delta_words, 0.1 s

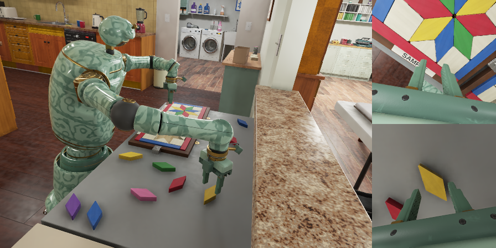R 135 541 657, 0 100 0, 62 0 -79, 53. L -56 507 1379, 0 100 -1, 24 -1 -97, 29. Base. Camera 592, 4 43 90, 100 -8 0

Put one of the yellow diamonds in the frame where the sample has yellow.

R right 1 down 3 tipaway 0 B500500500
